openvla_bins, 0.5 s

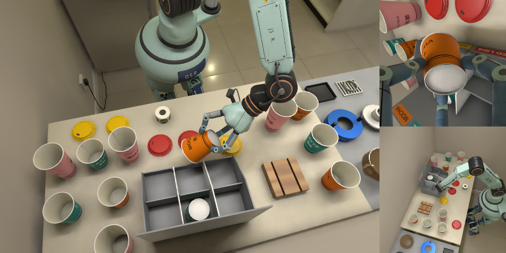R 65 34 723, -63 55 55, 75 63 22, 56, tips 0 -34 146, 32 18 146, -32 18 146. Base. Camera 823, 0 -48 -88

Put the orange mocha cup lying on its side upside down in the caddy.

99 160 87 116 196 154 74 128 128 128 128 128 128 128 128 128 128 128 128
